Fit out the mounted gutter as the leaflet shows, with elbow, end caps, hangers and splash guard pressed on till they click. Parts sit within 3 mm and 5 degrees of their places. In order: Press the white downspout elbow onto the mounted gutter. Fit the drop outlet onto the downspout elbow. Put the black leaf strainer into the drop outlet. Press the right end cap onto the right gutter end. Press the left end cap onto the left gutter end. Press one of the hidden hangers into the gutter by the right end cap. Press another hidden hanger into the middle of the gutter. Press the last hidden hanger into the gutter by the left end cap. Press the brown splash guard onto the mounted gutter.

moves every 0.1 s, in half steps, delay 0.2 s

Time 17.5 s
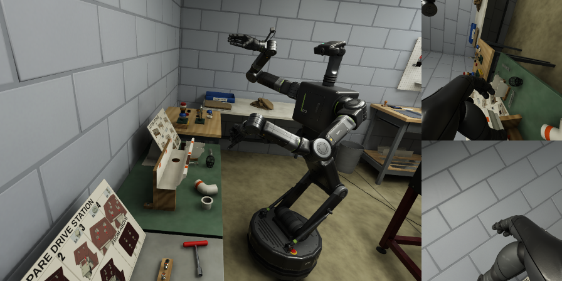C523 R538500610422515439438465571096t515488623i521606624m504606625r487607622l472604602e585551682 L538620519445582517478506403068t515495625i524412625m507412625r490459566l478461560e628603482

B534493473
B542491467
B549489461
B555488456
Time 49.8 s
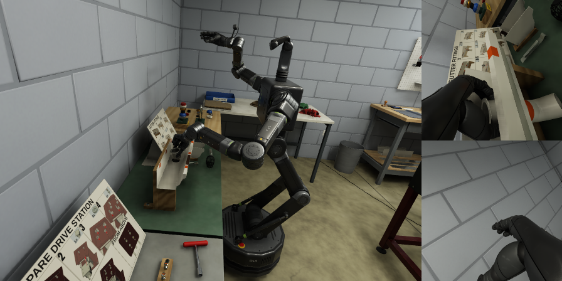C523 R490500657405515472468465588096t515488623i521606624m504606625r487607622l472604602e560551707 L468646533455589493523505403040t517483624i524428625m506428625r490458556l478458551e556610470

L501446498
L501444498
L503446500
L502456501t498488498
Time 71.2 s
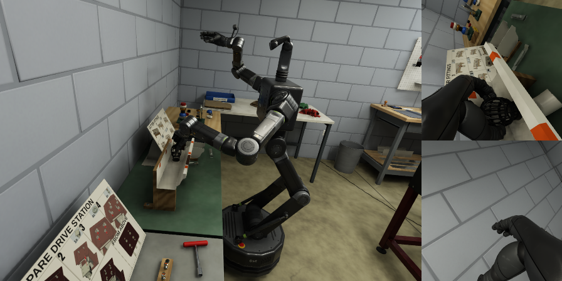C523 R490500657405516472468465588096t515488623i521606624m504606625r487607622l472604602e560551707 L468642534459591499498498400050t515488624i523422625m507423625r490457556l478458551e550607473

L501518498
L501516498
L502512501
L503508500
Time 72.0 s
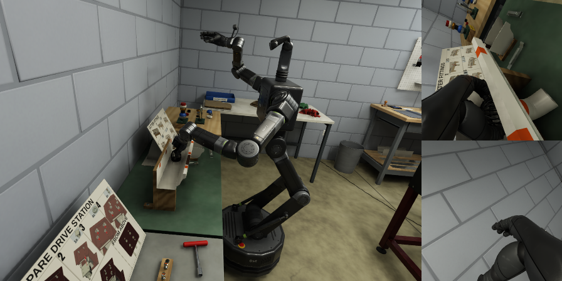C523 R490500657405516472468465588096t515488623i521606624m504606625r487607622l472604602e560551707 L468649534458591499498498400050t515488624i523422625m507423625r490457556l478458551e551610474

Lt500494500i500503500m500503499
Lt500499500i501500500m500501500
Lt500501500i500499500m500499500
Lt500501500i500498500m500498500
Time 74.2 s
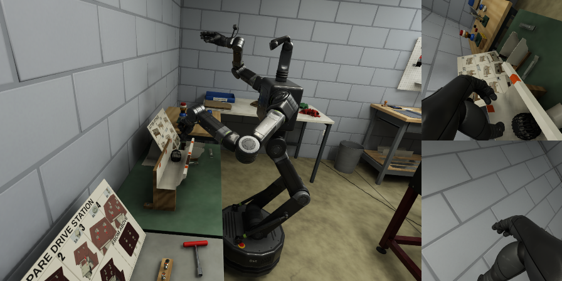C523 R490500657405516472468465588096t515488623i521606624m504606625r487607622l472604602e560551707 L474626543456590500499500400038t515481625i524428625m507428626r490460566l479461560e548604472

L534510607t500499500i500503500m500502500
L534514607500500503500t500497500i500501500m500501500
L535520605t500494499i500502500m500502499r500499499l500500499
L535526605t500499500i500501500m500501500r500500501l500500501
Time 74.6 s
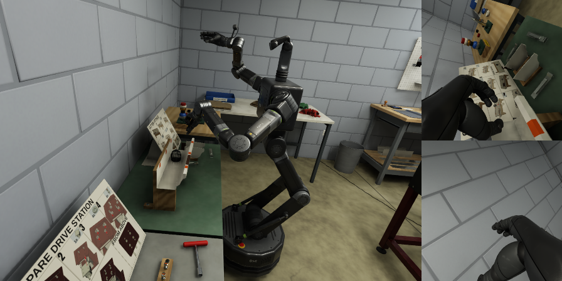C523 R490500657405516472468465588096t515488623i521606624m504606625r487607622l472604602e560551707 L481626565456590501499501400029t515476624i524432625m507433625r490460566l479461559e542608483

L532534603502500501500t500499500i500501500m499500500r500500501l500500501
L531542602i500499500
L530548596m500499500
L529554592
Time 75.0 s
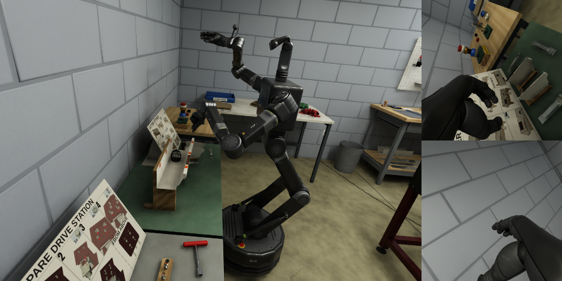C523 R490500657405516472468465588096t515488623i521606624m504606625r487607622l472604602e560551707 L487631588454589501499501400025t515473624i524433625m506433625r490460566l479461560e537614498

L527562585500502503500
L522572578
L519580572499502502500
L515588561
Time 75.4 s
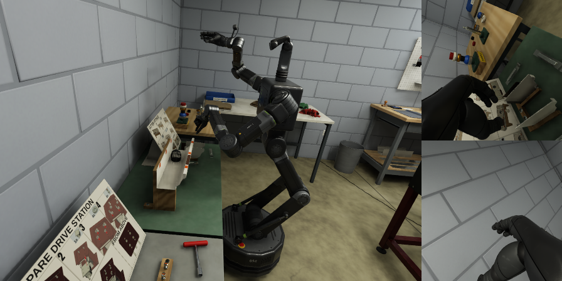C523 R490500657405516472468465588096t515488623i521606624m504606625r487607622l472604602e560551707 L492643608454589501499501400026t515473624i524432625m506432625r490460566l479461560e538621513

L513580549
L509562532
L505536518
hold
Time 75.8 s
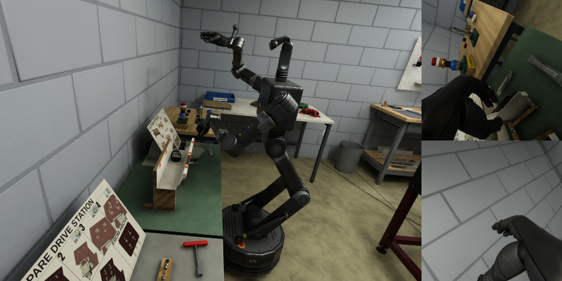C523 R490500657405516472468465588096t515488623i521606624m504606625r487607622l472604602e560551707 L495660621454589500498500400026t515473624i524432625m506432625r490460566l479461560e542626525

L501502498
hold
L500498497
hold
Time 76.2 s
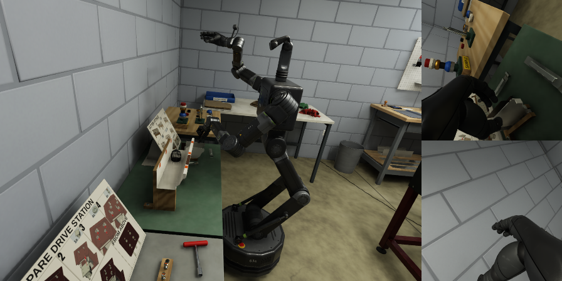C523 R490500657405515472468465588096t515488623i521606624m504606625r487607622l472604602e560551707 L496665624453589501498500400026t515473624i524432625m506432625r490460566l479461560e544628527

hold
L500498497
L498498496
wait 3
L496512499499502502500
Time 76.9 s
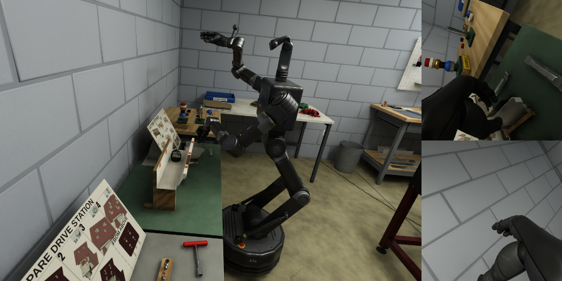C523 R490500657405516472468465588096t515488623i521606624m504606625r487607622l472604602e560551707 L496665624453588501498500400026t515473624i524432625m506432625r490460566l479461560e544627527

L489526501
L482538500498502499500
L479544500498502499500
L480542498
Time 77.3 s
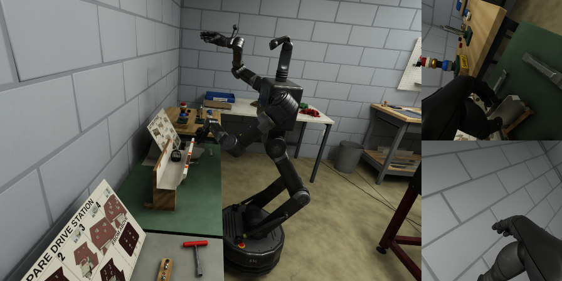C523 R490500657405515472468465588096t515488623i521606624m504606625r487607622l472604602e560551707 L494669624453588501497499400026t515473624i524432625m506432625r490460566l479461560e544627528

L484532500
L489520498
L494510498
hold
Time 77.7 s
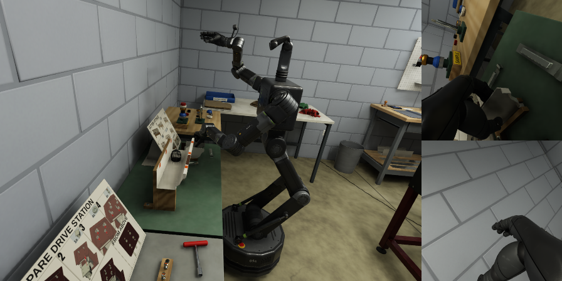C523 R490500657405516472468465588096t515488623i521606624m504606625r487607622l472604602e560551707 L490677624454589500497498400026t515473624i524432625m506432625r490460566l479461560e543627530

hold
Lt500498500i500502500m500502500
Lt500495500i500504500m500504500
Lm500504500
Lt500496500i500504500m500504500
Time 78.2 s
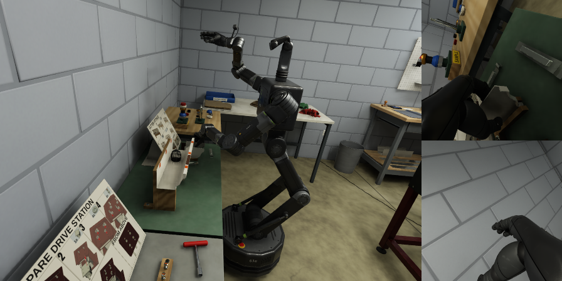C523 R490500657405515472468465588096t515488623i521606624m504606625r487607622l472604602e560551707 L489678624453588501497499400025t515473624i524433625m506433625r490460566l479461560e543627531

Lt500496500i500504500m500504500
Lt499496500i500504500m500504500
Lt499496500i500504500m500504500
Lt500496500i500504500m500504500
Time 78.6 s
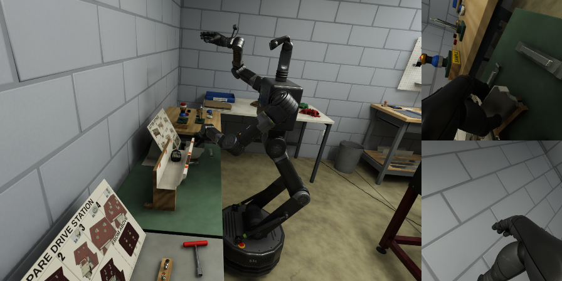C523 R490500657405515472468465588096t515488623i521606624m504606625r487607622l472604602e560551707 L489678624453589500497499400015t516468624i524438625m506439625r490460566l479461560e543627530

Lt500496500i500505500m500504500
Lt500496500i500505500m500504500
Lt500496500i500505500m500504500
Lt500496500i500505500m500504500
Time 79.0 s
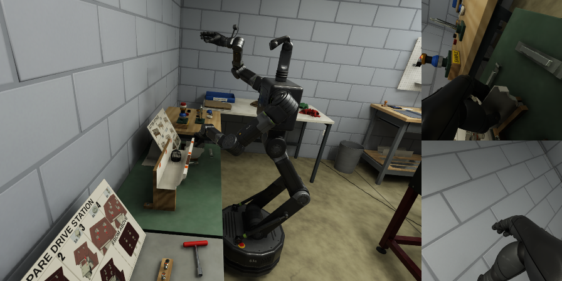C523 R490500657405515472468465588096t515488623i521606624m504606625r487607622l472604602e560551707 L489678624453589500497499400005t515463624i524443625m506444625r490460566l479461560e543627531

Lt500497499i500501500m500501500
L501494498t501490496i499504498m500503498r500499498l500500498
L501488498t502484493i498506496m499506496r500500497
L498470499i498507497l501500497
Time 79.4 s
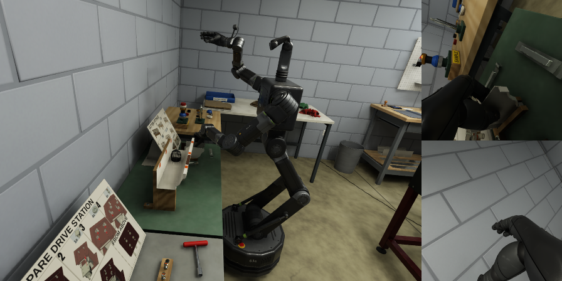C523 R490500657405515472468465588096t515488623i521606624m504606625r487607622l472604602e560551707 L489678624453589500497499400000t515461625i524447626m506447625r490460566l479461560e543627531

L498458499i498508497m499507497r500500497
L501458498r500500497l501499497
L503470497t501486495r500500497
L501482498r500500497l500500498
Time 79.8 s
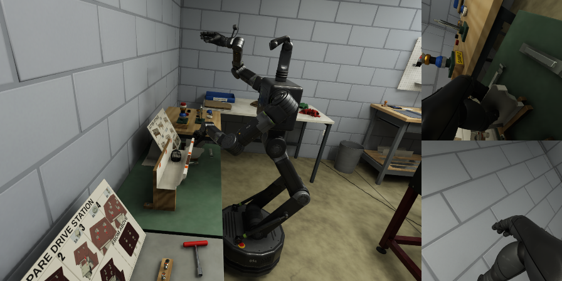C523 R490500657405516472468465588096t515488623i521606624m504606625r487607622l472604602e560551707 L489673624453588500497499400000t515459624i524447625m506447625r490460563l479461557e542626530

Lr500500497l500500498
hold
Lm500507496r500499497l500499498
hold
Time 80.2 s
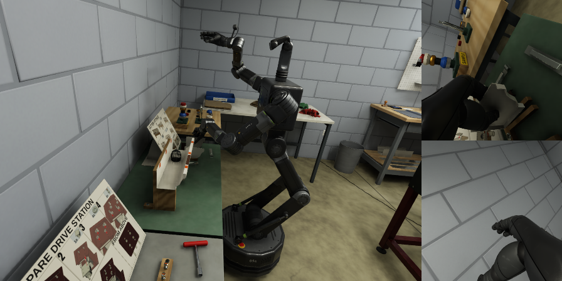C523 R490500657405515472468465588096t515488623i521606624m504606625r487607622l472604602e560551707 L489669624454589500497499400000t515459624i524447625m506447625r491460560l479460554e541625529

hold
Lr499499499l500499498
hold
L503498500
Lr500498499
hold
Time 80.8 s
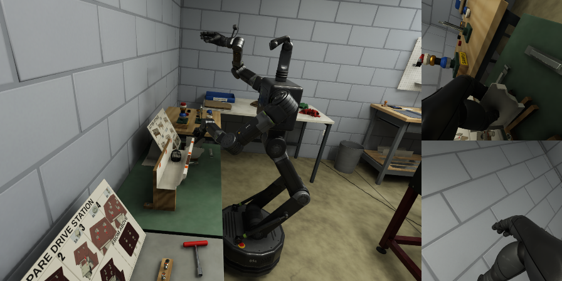C523 R490500657405516472468465588096t515488623i521606624m504606625r487607622l472604602e560551707 L489669624454589500497499400000t515459624i524447625m506447625r490458556l478458551e541625529

hold
L494474492503498500500
L483446485504494501500
L476420476507492501500
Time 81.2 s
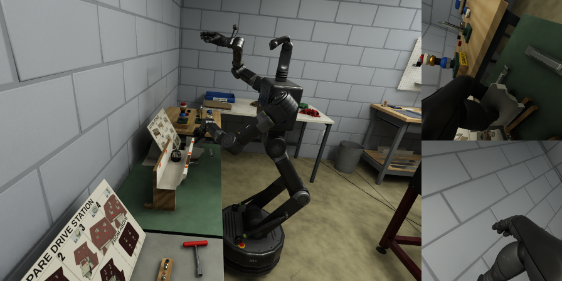C523 R490500657405516472468465588096t515488623i521606624m504606625r487607622l472604602e560551707 L489669624454589500497499400000t515459624i524447625m506447625r490457556l478458551e541625530

L475410468507490501500
L474412448507492501500
L474426429504494501500
L473448410504494501500t502484494i498509497m499508496
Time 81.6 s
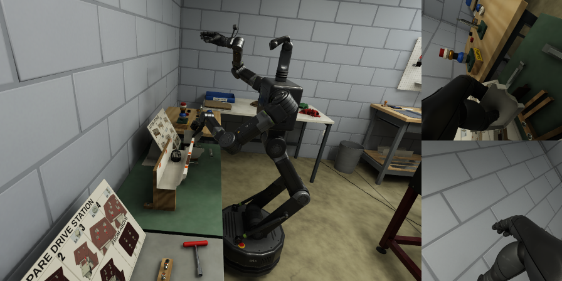C523 R490500657405515472468465588096t515488623i521606624m504606625r487607622l472604602e560551707 L484653619453588502503503400000t515459624i524447625m506447625r490457556l478458551e538622525

L474466402t502481492i497510496m499509495
L472484395502496501500t503479491i497511495m499510494
L472494395t502483493i498509496m499509495
L475504395t502486495i499507497m500507497
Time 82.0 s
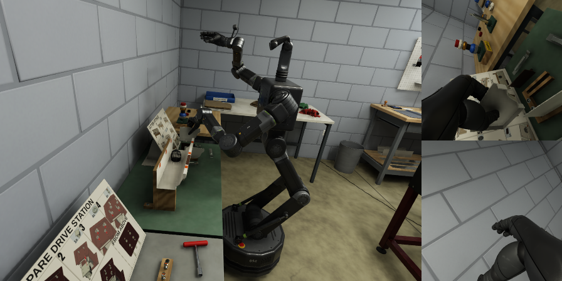C523 R490500657405515472468465588096t515488623i521606624m504606625r487607622l472604602e560551707 L479644600452588503506506400000t515459624i523447625m506447625r490457556l478458551e537619511

L475506401
L481506422500498500500
L487504446
L495502472
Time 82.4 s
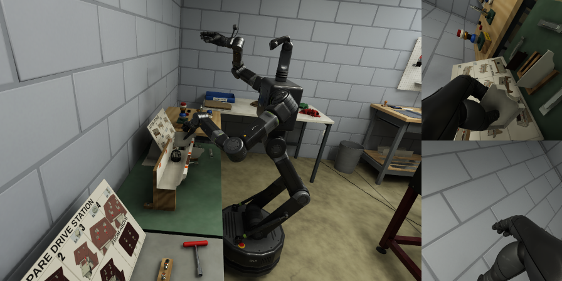C523 R490500657405516472468465588096t515488623i521606624m504606625r487607622l472604602e560551707 L473644580452587502507506400000t515459624i524448625m507447625r490457556l478458551e541616495

hold
hold
hold
hold
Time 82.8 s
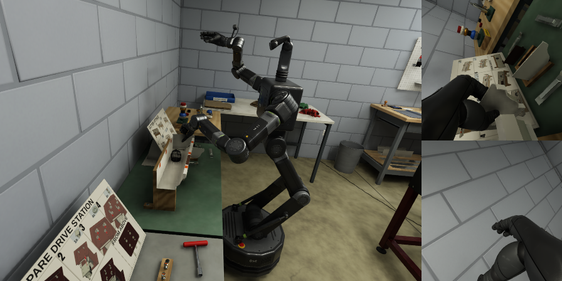C523 R490500657405516472468465588096t515488623i521606624m504606625r487607622l472604602e560551707 L472645574452588502508506401000t515459624i524447625m507447625r490457556l478458551e543615490

L501498493502500501500
L500498484503498503500
L503498476503496503500
L501498472503496503500
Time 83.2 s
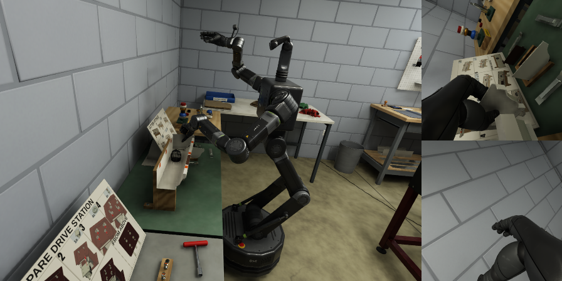C523 R490500657405516472468465588096t515488623i521606624m504606625r487607622l472604602e560551707 L472645574451587502508507401000t515459624i524447625m507447625r490457556l478458551e543615490

L501498477
L503500484
L505498491
L507498492500502500500
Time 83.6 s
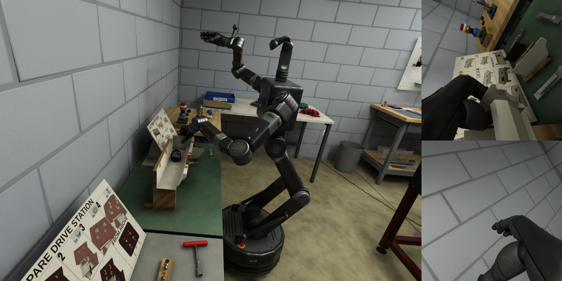C523 R490500657405515472468465588096t515488623i521606624m504606625r487607622l472604602e560551707 L472645569450587503510509401000t515459624i524447625m507447625r490457556l478458551e546615486

L507498492500506500500
L505498491500512500500
L504498490500516500500
L502498491500516500500m498508495
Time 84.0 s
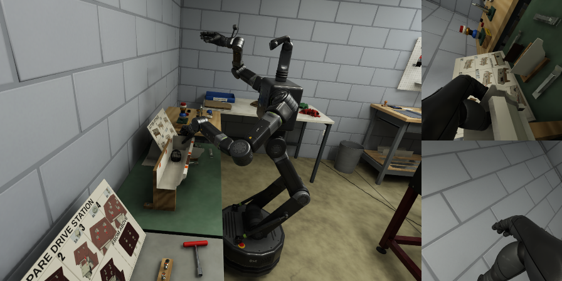C523 R490500657405516472468465588096t515488623i521606624m504606625r487607622l472604602e560551707 L473645568450587504507509401000t515459624i524448625m507447625r490457556l478458551e546615484

L501494493500512500500
L501492493500508500500
L501492490
L501494487
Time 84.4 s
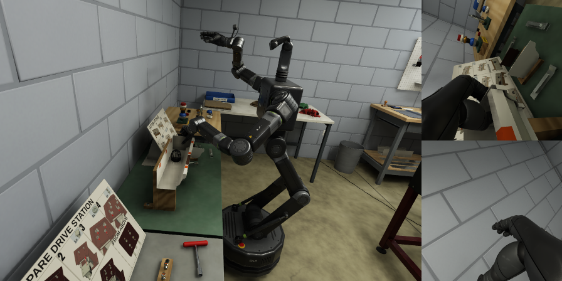C523 R490500657405516472468465588096t515488623i521606624m504606625r487607622l472604602e560551707 L473645567451587509497509400000t515459624i524448625m505447624r490457556l478458551e546613483

L502496483t503484494
L500498479
L500498473t503485494i497511496m500511495
L500498470t502485493i496514494m500514492
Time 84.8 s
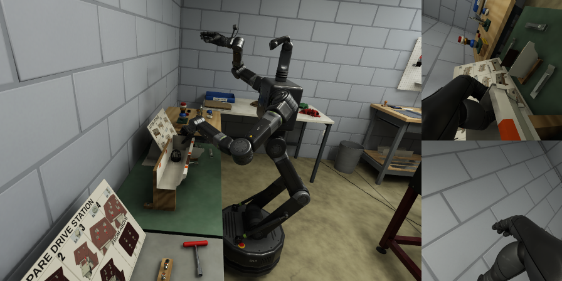C523 R490500658405516472468465588096t515488623i521606624m504606625r487607622l472604602e560551707 L473644565451587510496509400000t515457624i524446626m505445625r490457556l478458551e546612482

L499500467i496516493m500517491
L499502467496498502500t502484492i496515494m499515493
L498500469493498502500
L498500469492498501500
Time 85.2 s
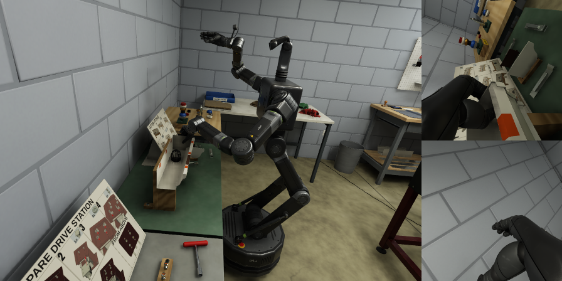C523 R490500658405515472468465588096t515488623i521606624m504606625r487607622l472604602e560551707 L473644564451586511495510401000t516452622i525442627m504441627r490457556l478458551e547612480

Lt502488494
Lm501519491
L497502476
L497502479
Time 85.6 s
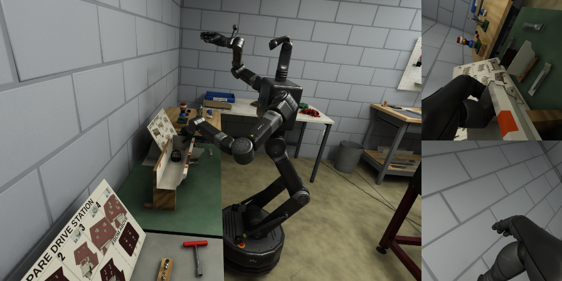C523 R490500658405515472468465588096t515488623i521606624m504606625r487607622l472604602e559550707 L473644563451586509494507400000t516449620i524438628m505438628r490457556l478458551e547611479

L499504486498496499500
L500504494
L499504502500498500500
L499504507500498500500t501488494
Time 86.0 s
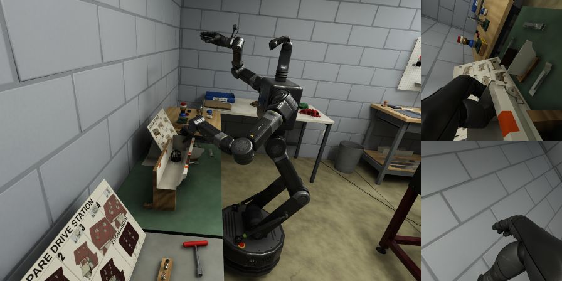C523 R490500657405515472468465588096t515488623i521606624m504606625r487607622l472604602e559550707 L473643563451586509495508400000t517449620i524439628m507438628r490457556l478458551e547611480

L499504507501498498500t501486493i497516494m498516492
L499504507t501486494m498514494
Lt502485493i498513495m499513494
hold
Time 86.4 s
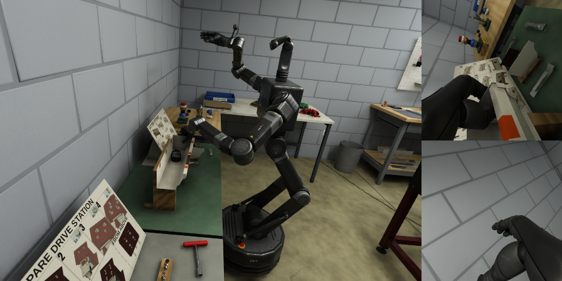C523 R491499656405515472468465588096t515488623i521606624m504606625r487607622l472604602e560551707 L473644564451586510496509400000t516453622i524443627m506442627r490457556l478458551e546612481

hold
L499504504500500500500t501491496i499506498m499506497
Lt499500500i499500500m499500500
Lt499501500i499499500m499499500
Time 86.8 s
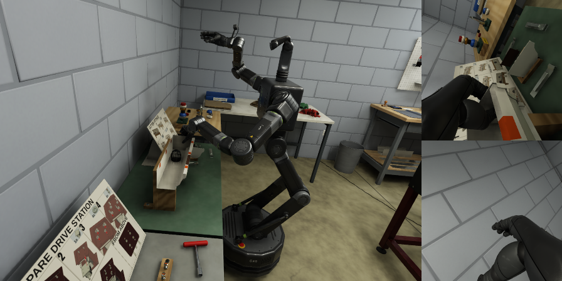C523 R491499657405515472468465588096t515488623i521606624m504606625r487607622l472604602e560551707 L473644565451586510496509400000t516454622i525443626m507443627r490457556l478458551e546612481

Lt500501500i499498500m499498500
Lt500500499i500497500m500497500
Lt500501499i500496500m500496500
Lt500510500i500492499m500493499r500502504l500501503
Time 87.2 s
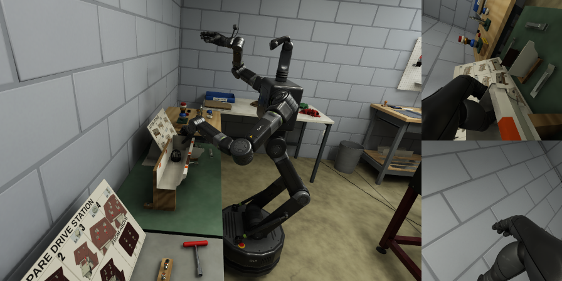C523 R490500657405516472468465588096t515488623i521606624m504606625r487607622l472604602e560551707 L473644565451586510496509400001t516457623i524442626m506441627r490457556l478458551e546612481

Lt499514501m500494499
L502498501t499515502m500496499r500502507l501502506
Lt500507501i500499500r500500504l500501503
L503494500r500500504
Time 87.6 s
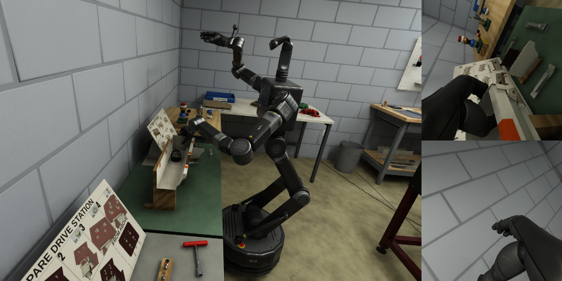C523 R490500657405516472468465588096t515488623i521606624m504606625r487607622l472604602e560551707 L473644566451587510496509400018t515468623i524435625m506435626r490459559l478459553e546612482

L504488498m500501500r500500502l500500502
L508478497r500500502
L513464498t500499501r500500502
L520448499l500500502
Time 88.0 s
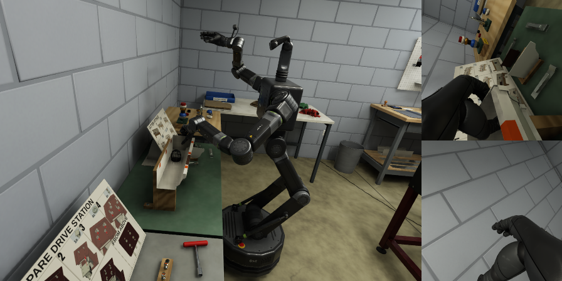C523 R490500657405516472468465588096t515488623i521606624m504606625r487607622l472604602e560551707 L473643566451586510496509400023t515472624i524434626m506434626r490459564l478460557e546612482

L524434500r500501501
L527426503t500502500i500498500m500498500r500501501
L528420511l501501501
L532444531501502498500
